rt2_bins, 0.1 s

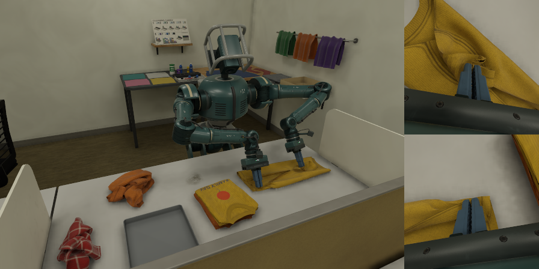R 484 -31 26, 53 -1 -85, 2 -100 3, 3. L 433 237 34, 58 8 -81, 41 -89 21, 3. Base. Camera 1192 -552 706, -83 30 -46, 34 94 0

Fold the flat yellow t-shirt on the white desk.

0 129 128 132 128 130 128 255 129 128 135 130 131 122 244 128 128 128
